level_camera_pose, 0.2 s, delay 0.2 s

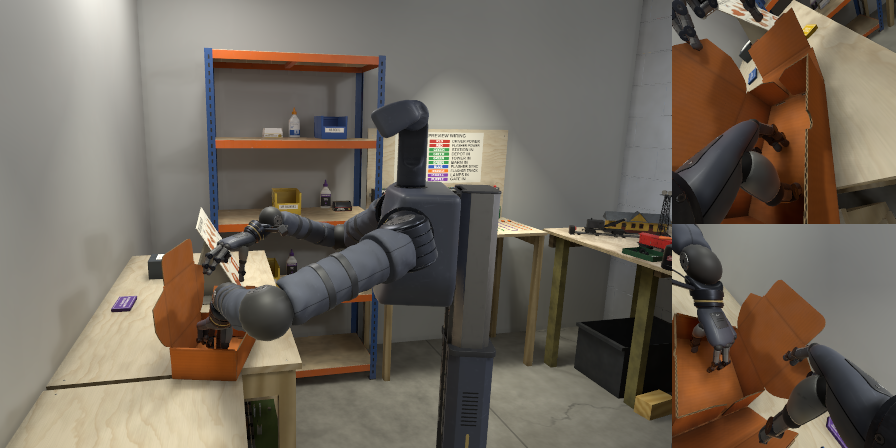R -312 428 1374, -29 92 -25, -69 -38 -62, 96, tips 15 -12 123, 24 105 125, 6 105 125, -10 40 66, -21 39 59. L -293 588 1186, -9 100 -1, 45 3 -89, 56, tips 15 -11 125, 24 -82 126, 6 -82 126, -10 -40 67, -21 -39 60. Base. Camera 607, 0 20 98, 100 -1 0
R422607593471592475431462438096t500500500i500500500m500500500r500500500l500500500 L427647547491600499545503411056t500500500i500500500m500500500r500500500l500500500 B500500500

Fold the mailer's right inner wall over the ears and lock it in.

R424608603474592472438462432078t500512501i500484500m500488500 L427651547491600501546505411041t508488499
